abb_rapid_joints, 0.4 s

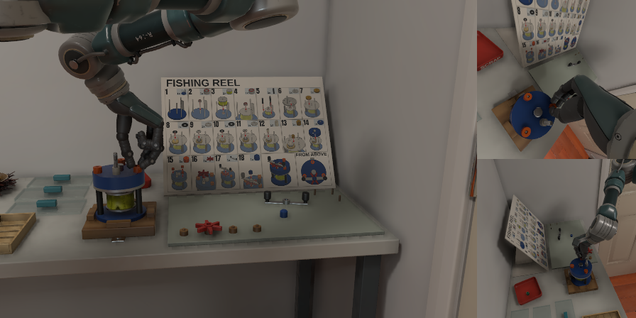R joints 96 55 -111 116 -120 93 -50, 492 -249 133, -2 10 -99, 41 -91 -10, 6, tips 14 35 125, 20 57 125, 4 55 125, -10 40 66, -22 39 59. Torso joints 773. Base. Camera -369 -321 361, 96 -14 -26, -14 -99 1
MoveAbsJ [96.0,55.4,-111.1,115.9,-119.7,92.5,-50.2], vmax, fine, tool0;
g_MoveTo 6.0;
Set_thumb [14.2,35.3,124.7];
Set_index [20.4,57.2,125.5];
Set_middle [3.5,55.4,125.2];
Set_ring [-10.1,40.2,65.8];
Set_little [-21.6,38.7,59.4];
Set_torso [773.3];
Set_base [0.0,0.0,0.0];

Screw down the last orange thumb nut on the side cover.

MoveAbsJ [89.6,44.4,-102.8,92.8,-93.0,110.8,-10.1], vmax, fine, tool0;
g_MoveTo 0.0;
Set_thumb [15.9,38.6,123.7];
Set_index [20.2,56.9,125.4];
Set_middle [3.8,52.9,123.9];
Set_ring [-10.2,40.4,65.4];
Set_little [-21.4,38.7,59.5];
Set_base [-0.1,0.1,0.0];
